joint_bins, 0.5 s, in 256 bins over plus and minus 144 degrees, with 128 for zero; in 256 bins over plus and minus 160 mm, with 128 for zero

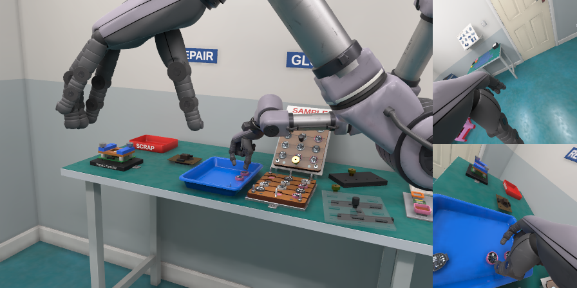R joints 1 24 82 -7 -62 59, 458 -515 59, 0 1 -100, 61 -79 -1, 21, tips 15 22 124, 23 72 125, 5 43 74, -11 40 66, -27 37 59. L joints 33 -2 107 -3 -103 -1, 580 258 348, 0 0 -100, -100 0 0, 96, tips 15 12 123, 26 -105 124, 5 -106 125, -16 -106 122, -40 -102 103. Torso joints 552. Base. Camera 475 636 421, 6 -97 -25, -100 -7 4

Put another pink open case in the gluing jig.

129 128 127 128 129 128 54 128 128 128 128 128 128 128 128 128 128 128 128 128 128 128 128 128 128 128 128 128 255 128 128 128 128 128 128 128 128 128 128 128 128 128 128 128 128 128 128 128
